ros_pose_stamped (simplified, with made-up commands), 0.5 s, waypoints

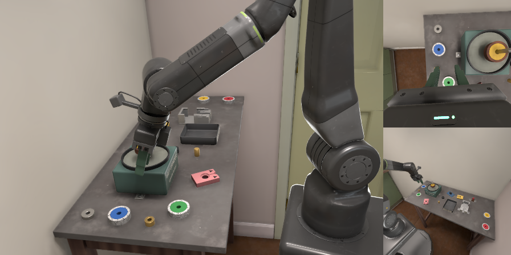R 496 141 1040, 31 8 -95, 25 -97 0, 37. Base. Camera 118 685 1447, 36 -82 -44, -93 -37 -7
pose: {position: {x: 0.4959, y: 0.1413, z: 1.0395}, orientation: {x: -0.979, y: -0.124, z: -0.159, w: 0.021}}
gripper: {position: 0.0372}
base: {forward: 0.0000, left: 0.0000, turn_left: 0.000}

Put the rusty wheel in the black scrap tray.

pose: {position: {x: 0.5506, y: 0.0476, z: 1.0796}, orientation: {x: -0.986, y: -0.036, z: -0.164, w: 0.003}}
gripper: {position: 0.0694}
